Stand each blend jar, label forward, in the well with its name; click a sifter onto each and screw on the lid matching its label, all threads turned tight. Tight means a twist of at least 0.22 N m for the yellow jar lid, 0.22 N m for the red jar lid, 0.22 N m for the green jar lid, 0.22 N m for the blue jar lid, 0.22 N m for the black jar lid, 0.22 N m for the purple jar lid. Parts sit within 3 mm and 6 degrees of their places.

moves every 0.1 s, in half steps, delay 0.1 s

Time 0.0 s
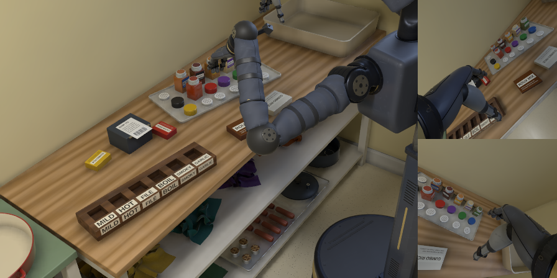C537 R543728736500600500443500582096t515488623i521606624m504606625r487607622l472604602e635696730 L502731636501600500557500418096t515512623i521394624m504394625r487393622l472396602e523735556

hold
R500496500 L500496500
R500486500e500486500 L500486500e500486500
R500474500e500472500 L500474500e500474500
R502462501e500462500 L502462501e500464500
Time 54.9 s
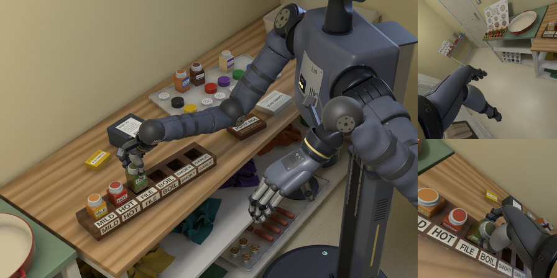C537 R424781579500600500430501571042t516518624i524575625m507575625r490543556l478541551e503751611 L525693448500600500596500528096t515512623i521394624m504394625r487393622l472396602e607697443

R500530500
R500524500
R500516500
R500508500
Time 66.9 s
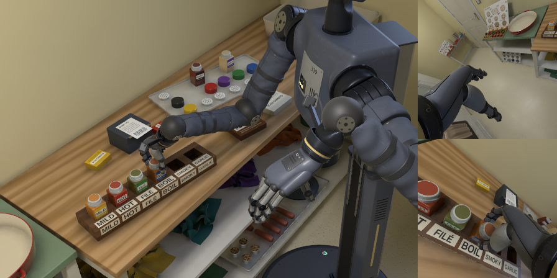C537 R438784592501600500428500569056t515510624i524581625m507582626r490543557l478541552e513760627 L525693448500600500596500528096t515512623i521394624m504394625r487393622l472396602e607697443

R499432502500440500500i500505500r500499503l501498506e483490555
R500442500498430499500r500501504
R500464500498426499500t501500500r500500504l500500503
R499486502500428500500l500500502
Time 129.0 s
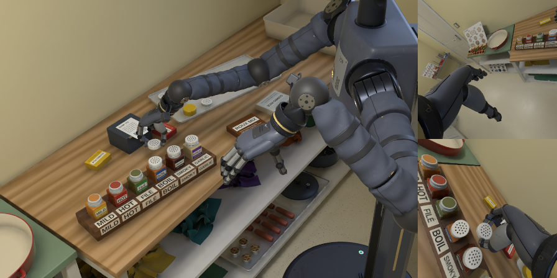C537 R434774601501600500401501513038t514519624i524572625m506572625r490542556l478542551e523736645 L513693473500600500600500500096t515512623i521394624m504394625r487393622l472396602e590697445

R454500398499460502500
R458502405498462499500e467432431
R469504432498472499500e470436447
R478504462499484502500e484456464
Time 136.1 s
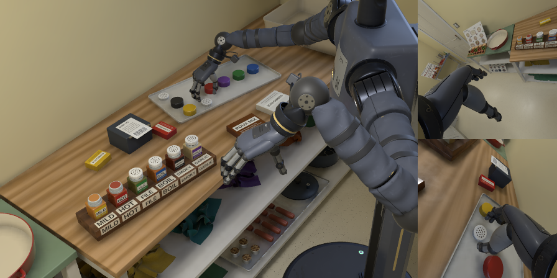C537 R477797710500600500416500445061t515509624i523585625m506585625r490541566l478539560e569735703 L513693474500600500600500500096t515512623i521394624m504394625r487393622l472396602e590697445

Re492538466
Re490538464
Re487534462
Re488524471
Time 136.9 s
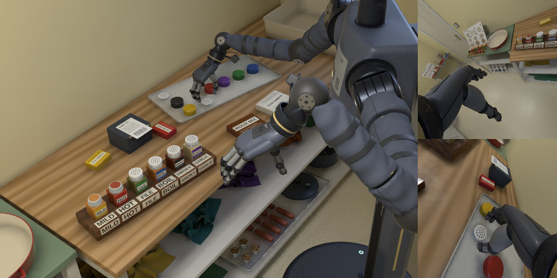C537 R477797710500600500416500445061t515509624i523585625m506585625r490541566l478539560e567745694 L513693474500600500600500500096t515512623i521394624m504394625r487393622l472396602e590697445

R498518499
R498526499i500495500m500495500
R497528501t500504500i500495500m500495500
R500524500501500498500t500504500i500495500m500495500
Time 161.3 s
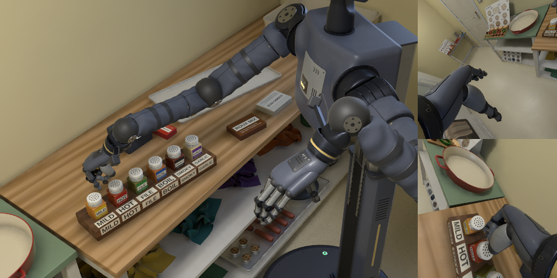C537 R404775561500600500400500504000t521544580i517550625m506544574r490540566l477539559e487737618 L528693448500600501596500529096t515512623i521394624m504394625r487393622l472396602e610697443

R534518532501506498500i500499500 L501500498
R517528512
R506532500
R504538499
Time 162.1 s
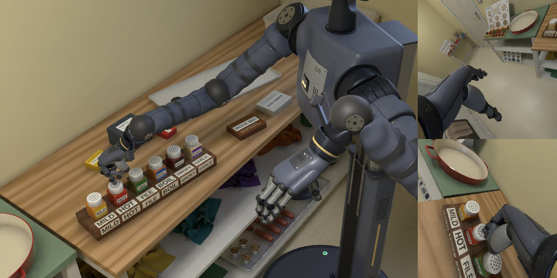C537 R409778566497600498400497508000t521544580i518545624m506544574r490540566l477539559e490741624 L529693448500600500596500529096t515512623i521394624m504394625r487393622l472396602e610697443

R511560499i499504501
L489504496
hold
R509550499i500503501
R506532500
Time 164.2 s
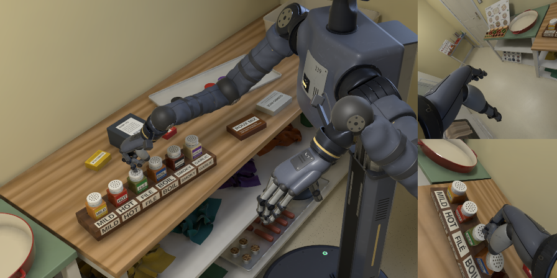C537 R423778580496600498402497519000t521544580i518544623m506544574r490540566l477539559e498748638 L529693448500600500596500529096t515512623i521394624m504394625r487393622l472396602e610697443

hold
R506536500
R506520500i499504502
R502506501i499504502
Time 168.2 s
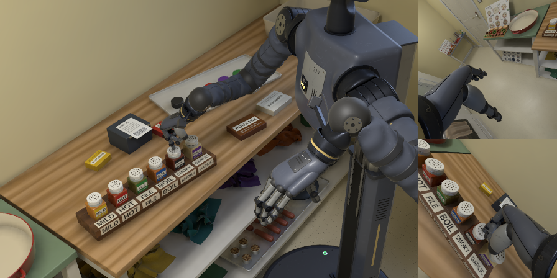C537 R453777606500600500408500538000t521544580i517549625m506544574r490540566l478539559e517754662 L527693447500600501596499529096t515512623i521394624m504394625r487393622l472396602e610697443

R544486539500508500500i500498499e524490537
R556494549500510500500i501496499
R552504550500510500500
R541512542500510500500
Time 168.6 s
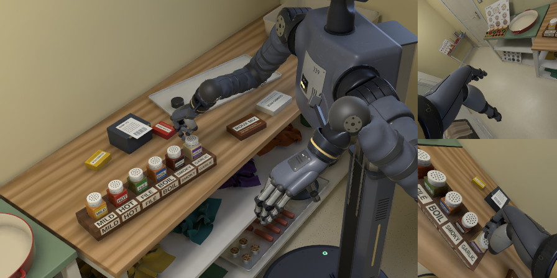C537 R464775616500600500411500545000t521544580i517549625m506544574r490540566l478539559e525752672 L528693448500600500596500529096t515512623i521394624m504394625r487393622l472396602e610697443

R525524522
R509534505
R503534499
R508542496
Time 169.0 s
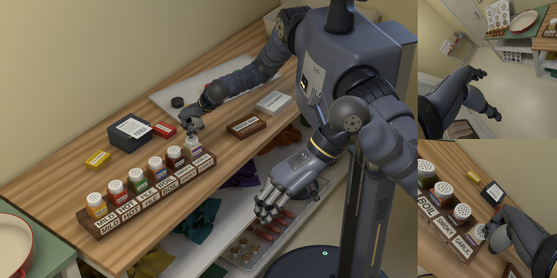C537 R467778620497600499412498548000t521544580i518546624m506544574r490540566l478539559e530751675 L528693447500600500596500529096t515512623i521394624m504394625r487393622l472396602e610697443

R508542496i499502501
hold
Ri499503501
R508542496
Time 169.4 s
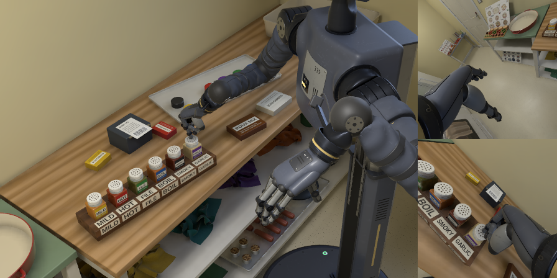C537 R466778620496600499412497548000t521544580i518545624m506544574r490540566l478539559e530752675 L528693447500600500596500529096t515512623i521394624m504394625r487393622l472396602e610697443

R508538496
R505518497
R503496499i499504501e486498498
R500486500i499503501e484496497
R500480500i500502500e489496496
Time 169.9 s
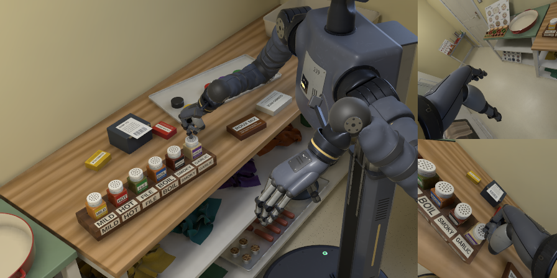C537 R467777619500600500412500547000t521544580i517548625m506544574r490540566l478539559e528751675 L527693447500600501596499529096t515512623i521394624m504394625r487393622l472396602e610697443

R503480499i500501500
R501484498i500499500
R498492499i500496499
Ri500497499
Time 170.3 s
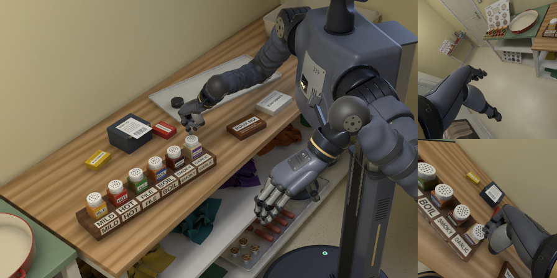C537 R467773619500600500412500547000t521544580i517549625m506544574r490540566l478539559e527751674 L528693447500600500596500529096t515512623i521394624m504394625r487393622l472396602e610697443

Ri500499500
hold
hold
hold
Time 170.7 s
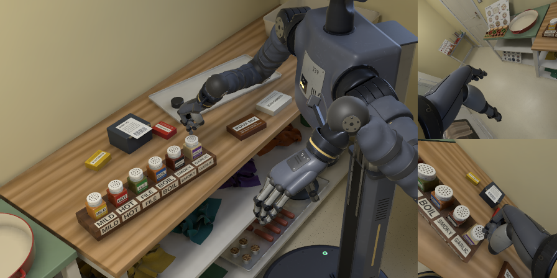C537 R467774619500600500412500547000t521544580i517546624m506544574r490540566l478539559e527751674 L528693448500600500596500529096t515512623i521394624m504394625r487393622l472396602e610697443

Rt500500502i499504501
Rt500499515i498519504m500501511
Rt497483537i499537505m499514534
Rt495455541i503548501m499544547l501500500
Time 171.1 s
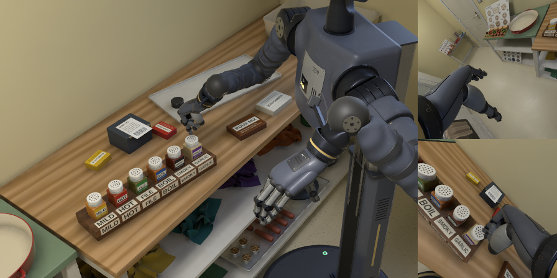C537 R467774619500600500412500547000t521544589i516555626m506543581r490540566l478539559e527751674 L527693448500600500596500529096t515512623i521394624m504394625r487393622l472396602e610697443

Rt495446526i507543497m499557537
Rt497461507i506525496m501543516
Rt499482498i504514496m502525502
hold
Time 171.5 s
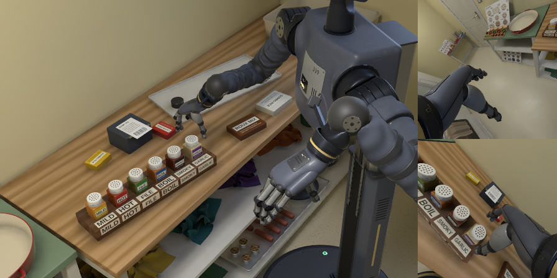C537 R467774619500600500412500547093t515492624i522602625m505599626r490540566l478539559e527751674 L528693448500600500596500529096t515512623i521394624m504394625r487393622l472396602e610697443

Rt500497500i501503499
Rm500502500
hold
R499500504500502500500t500512501i500488501m500492500
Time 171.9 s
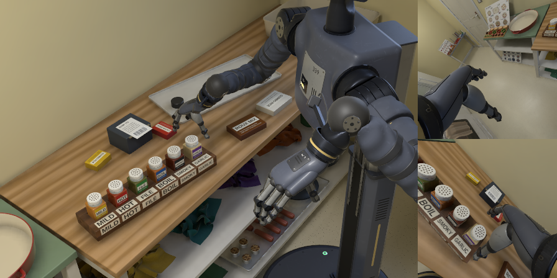C537 R467774619500600500412500547096t515487623i523606624m507606625r490540566l478539559e527751674 L528693448500600500596500529096t515512623i521394624m504394625r487393622l472396602e610697443

R499500510500504500500t500514501i500485501m500488500
R494500527500512500500t500514501i500487500m500488500
R487500555500524500500i500495500m500489500
R483500581500536500500t500506501i500496500m500495500
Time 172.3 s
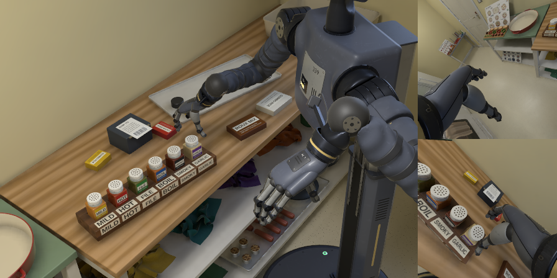C537 R466774624500600500415500553076t515501624i523591625m507594625r490540566l478539559e529750676 L528693447500600500596500529096t515512623i521394624m504394625r487393622l472396602e610697443

R479500602500544500500t500501498m500495500e518482529
R475500614500550500500t500500498m500498500e516482528
R474500618502552501500t500497500i500497500m500496500e512486521
R475500616502552501500t500501500i501500500m500499500e508490515
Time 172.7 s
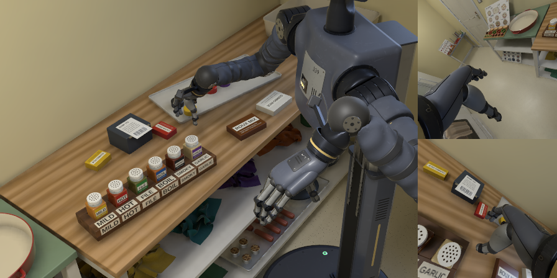C537 R461774647500600499438501579068t515505625i523588625m506588625r490540566l478539559e533747682 L528693448500600500596500529096t515512623i521394624m504394625r487393622l472396602e610697443

R475500616500552500500e501490511
R474500618502552501500i500501500m500501500
R474502618503550499500
R473508615500550500500
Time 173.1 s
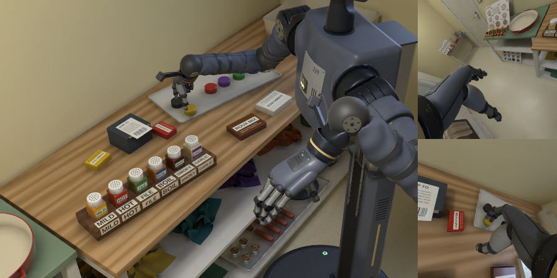C537 R456774672500600500474500597066t515506625i524588625m506587625r490540566l478539559e532745684 L528693448500600500596500529096t515512623i521394624m504394625r487393622l472396602e610697443

R473524615502552501500
R473544613502550501500e471494493
R475566607502548501500e466496489
R480578592502540501500
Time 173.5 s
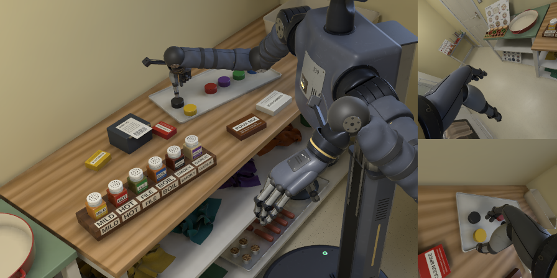C537 R450781698500600499512501599067t515506625i524588625m506588625r490540566l478539559e526744682 L528693447500600500596500529096t515512623i521394624m504394625r487393622l472396602e610697443

R487576563502528501500
R491560535502516501500
R496536513502506501500
R497516501
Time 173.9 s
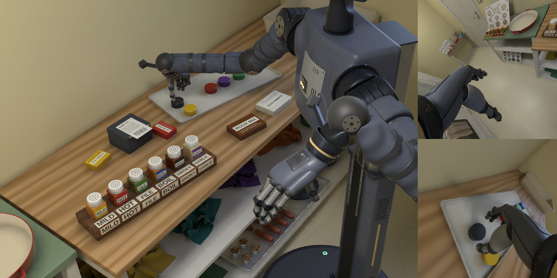C537 R448795710500600499531501595067t515506625i524588625m506588625r490540566l478539559e521745678 L527693448500600500596500529096t515512623i521394624m504394625r487393622l472396602e610697443

hold
hold
hold
hold
hold
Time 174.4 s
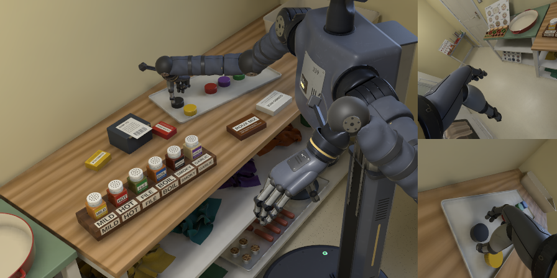C537 R448796710500600500531500595067t515506625i524588625m506588625r490540566l478539559e521745678 L528693448500600500596500529096t515512623i521394624m504394625r487393622l472396602e610697443

R500506500t500504500i500494500m500495500
R498514499
R498520499500502500500t500504500i500495500m500495500
R498524499t500504500i500495500m500495500
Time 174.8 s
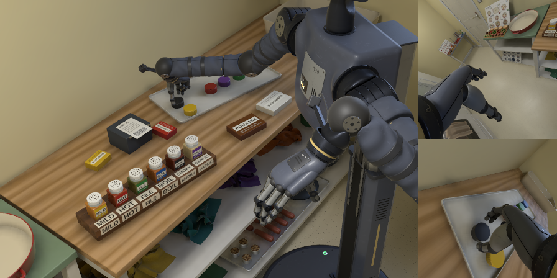C537 R448799710500600500531500595058t515509625i524582625m506583625r490540566l478539559e520746677 L528693448500600500596500529096t515512623i521394624m504394625r487393622l472396602e610697443

R500518500t500504500i500495500m500495500
R500512500t500504500i500495500m500495500
Rt500504500i500495500m500495500
Rt500504500i500495500m500495500
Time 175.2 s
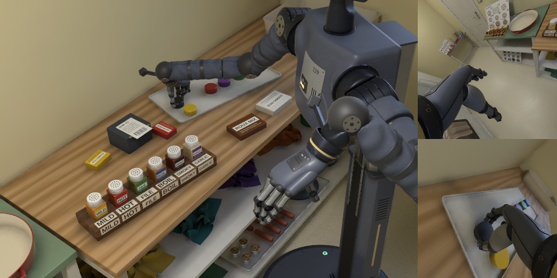C537 R447802710500600500531500595048t515514625i524576625m506577626r490540566l478539559e520746676 L528693448500600500596500529096t515512623i521394624m504394625r487393622l472396602e610697443

Rt500499500i500499500m500495500
Rt500510499i500496500m500496499r500500499
Rt501522496i499492498m500492497r500500497l501501498
Rt502531493i499487497m499488496l501501497
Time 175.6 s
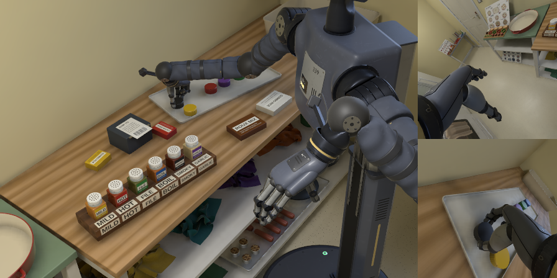C537 R447802710500600500531500595045t515515624i524574625m506575625r490540565l478539559e520746676 L528693448500600500596500529096t515512623i521394624m504394625r487393622l472396602e610697443

Rr500500497
Rt502530493i498484497m500484495r500500497l501501498
Rt502529493r500500497l501501498
R501494496500496500500r500500497l500500498
R502482492500490500500r500500497l500500498
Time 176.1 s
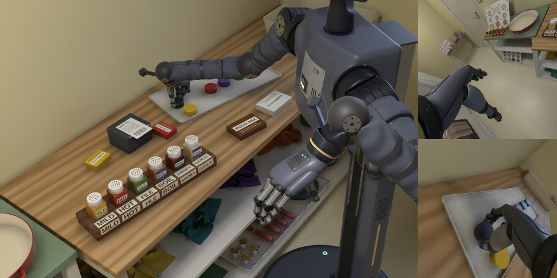C537 R447802710500600500531500595043t515516624i524574625m506575625r490540561l479540555e520746676 L528693448500600500596500529096t515512623i521394624m504394625r487393622l472396602e610697443

R502456480500474500500
R502430467500458500500m499485496r500501498l500501498
R503412455500442500500e551474551
R505406445500430500500e551462558
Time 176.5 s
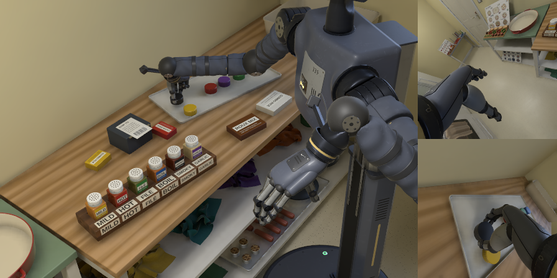C537 R448790704500600500507500600043t515516624i524574625m506574625r490540558l478541553e529744684 L527693448500600500596500529096t515512623i521394624m504394625r487393622l472396602e610697443

R504414440500426500500r500501499l500501498e547460552
R504430440498424499500e543462545
R504456440498424499500e543468538
R504480440500424500500r499501499
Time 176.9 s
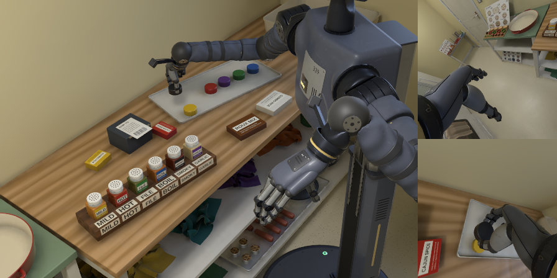C537 R449773691500600500452500588043t515516624i524574625m505574626r490542557l478542551e539736694 L528693448500600500596500529096t515512623i521394624m504394625r487393622l472396602e610697443

R504494440500426500500
R504498440498426499500
R504500440498426499500
R501500442497424501500e518466522
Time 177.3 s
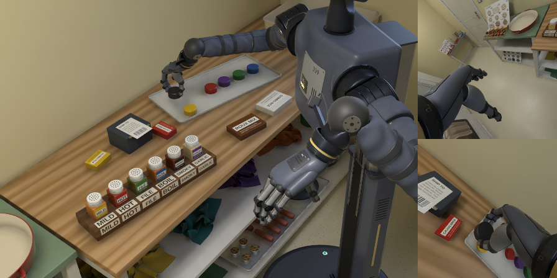C537 R450772678501600501412500548043t515516624i524574625m505574626r490542556l478542551e546731699 L528693448500600500596500529096t515512623i521394624m504394625r487393622l472396602e610697443

R503500442498424499500e509460524
R503500442500426500500e497458522
R503500442499426502500e487452521
R504500440498426499500e475450520
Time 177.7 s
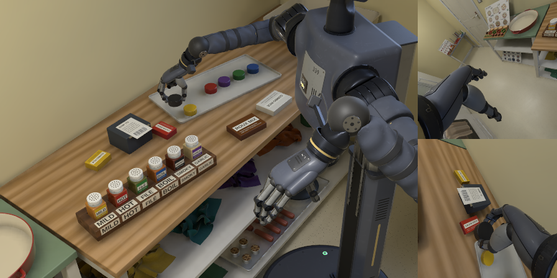C537 R450772665500600501400500492043t515516624i524574625m505574626r490542556l478542551e546721704 L528693448500600500596500529096t515512623i521394624m504394625r487393622l472396602e610697443

R502500440498426499500
R501502442498426499500
R503502444498426499500
R502500446498428499500e442466497
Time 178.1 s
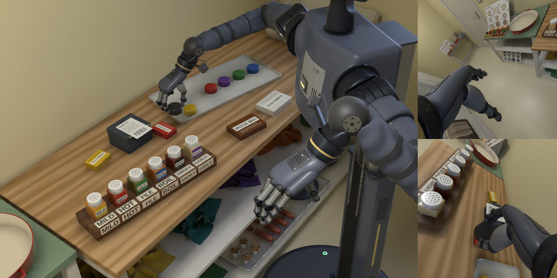C537 R451772651500600501420501440043t515516624i524574625m505574626r490542556l478542551e535709706 L528693448500600500596500529096t515512623i521394624m504394625r487393622l472396602e610697443

R501498450500434500500e452518481
R500498452500436500500e461554471
R501500448498434499500
R503500444498428499500
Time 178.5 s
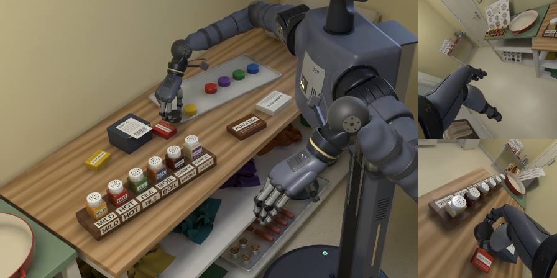C537 R452772640500600501460501408043t515516624i524574625m505574626r490542556l478542551e525717701 L528693448500600500596500529096t515512623i521394624m504394625r487393622l472396602e610697443

R504500440498426499500
R502500440500426500500
R502500440500424500500
R504498440500424500500
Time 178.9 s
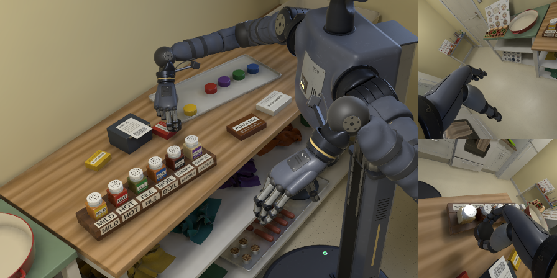C537 R452772627500600500516500401043t515516624i524574625m505574626r490542556l478542551e510728687 L527693448500600500596500529096t515512623i521394624m504394625r487393622l472396602e610697443

R504498440500426500500
R504500440500426500500
R505500443500428500500
R504498447500434500500e442484436
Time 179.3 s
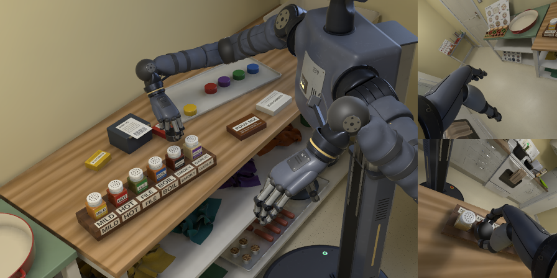C537 R453772614500600500567499426043t515516624i524574625m505574626r490542556l478542551e496732670 L528693448500600500596500529096t515512623i521394624m504394625r487393622l472396602e610697443

R503500457500446500500e450468457
R502502473500464500500e466470475
R502506486500480500500e481484486
R501512496
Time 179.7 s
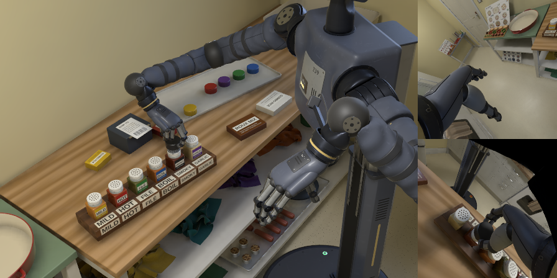C537 R453772606500600500589500454043t515516624i524574625m505574626r490542556l478542551e488726663 L528693447500600500596500529096t515512623i521394624m504394625r487393622l472396602e610697443

R500512500
R500506500
hold
hold
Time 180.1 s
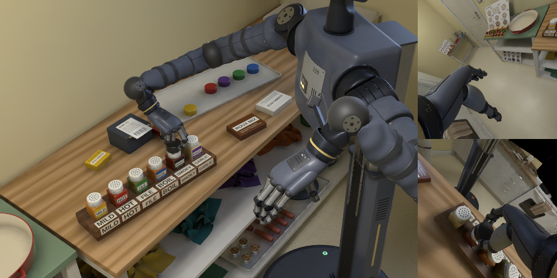C537 R453774605500600500589500455043t515516624i524574625m505574626r490542556l478542551e488726663 L528693447500600500596500529096t515512623i521394624m504394625r487393622l472396602e610697443

R500500500
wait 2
R499506502
R497514501
R500524500
R500530500500504500500
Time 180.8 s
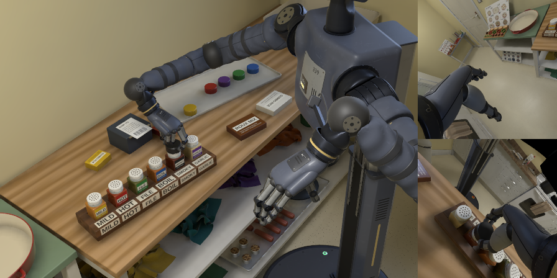C537 R453776605500600500589500455043t515516624i524574625m505574626r490542556l478542551e488727662 L528693448500600500596500529096t515512623i521394624m504394625r487393622l472396602e610697443

R499522502500524500500
R500508500499548502500
R501504498499576502500
R498504499500600500500
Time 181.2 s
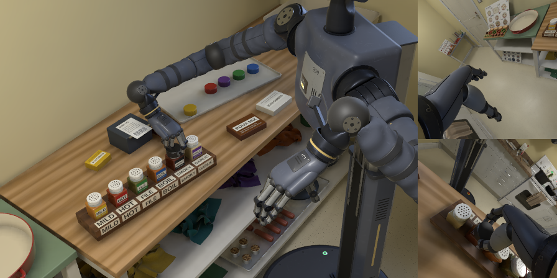C537 R453780605500600500575500434043t515516624i524574625m505574625r490542556l478542551e494730669 L528693447500600500596500529096t515512623i521394624m504394625r487393622l472396602e610697443

R498504499500610500500
R498504499500612500500e562488576
R498504499500606500500
R498504499498600499500e553500544
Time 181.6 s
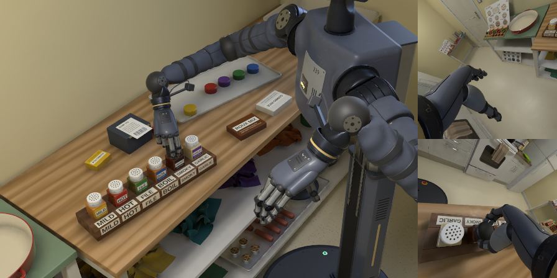C537 R453780605500600501504501400043t515516624i524574625m505574625r490542556l478542551e507728684 L528693448500600500596500529096t515512623i521394624m504394625r487393622l472396602e610697443

R499504497497598501500e565544514
R498504499500600500500e569572488
R498504499500606500500
R496504499502610501500e545576449
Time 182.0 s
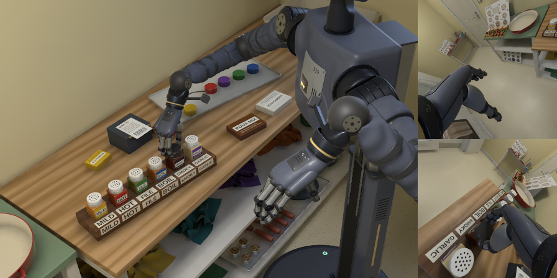C537 R452780605501600500435500424043t514515624i524573625m505574625r490542556l478542551e519739683 L528693448500600500596500529096t515512623i521394624m504394625r487393622l472396602e610697443

R496504501502612501500
R496504501500614500500
R497504501500604500500
R497504501502586501500
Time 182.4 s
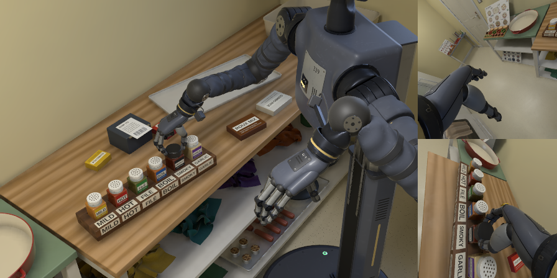C537 R452780605500600499401500487043t514515624i524573625m505574625r490542556l478542551e524753670 L528693448500600500596500529096t515512623i521394624m504394625r487393622l472396602e610697443

R499504502502558501500
R499502502502526501500
hold
hold
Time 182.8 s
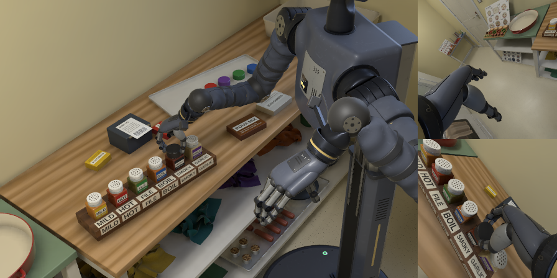C537 R452780605500600500405500531043t514515624i524573625m505574625r490542556l478542551e524759656 L528693447500600500596500529096t515512623i521394624m504394625r487393622l472396602e610697443

hold
hold
Rt502516498i499493499m501493498
R497500501t500501500i500500501m500499500
R497498501t500499500i500501500m500501500
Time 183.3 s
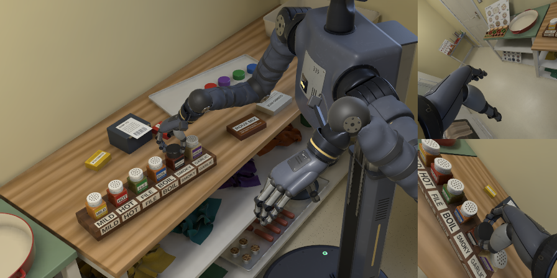C537 R452780605500600500405500531045t514514625i524574626m506575626r490542556l478542551e524759656 L528693447500600500596500529096t515512623i521394624m504394625r487393622l472396602e610697443

R500498500500496500500t500498500i500503500m499503500
R500498500500478500500t500497500i500504500m500504500
R500498500500452500500t500495500i500508500m500508500r500499502l500499501
R501498498500422500500t501496500m501506500r501497503l501498505
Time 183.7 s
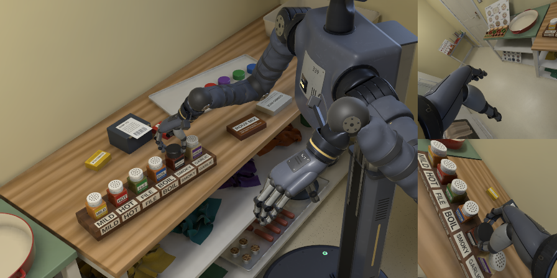C537 R452780605500600501401500513054t514510625i524579626m505579626r490542557l478542551e524757662 L528693447500600501596500529096t515512623i521394624m504394625r487393622l472396602e610697443

R501498498498400499500t501500500r500499506l500499504
R500500500498392499500r500499504l501498504
R500500500498390499500t500502500r500500503l500499504
R501498498498394499500r500500502l501499504
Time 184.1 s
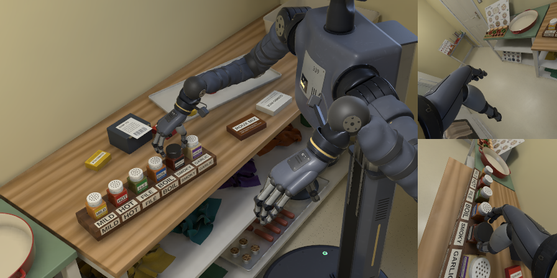C537 R452780605500600501421501438058t515510625i524583626m506583626r490540562l478539556e521742681 L528693448500600500596500529096t515512623i521394624m504394625r487393622l472396602e610697443

R501496498498400499500t500501500r500500502e449430535
R503496499498404499500r500500502e440432519
R499498502498404499500r500500502l500500501
R499498504498402499500r500500502
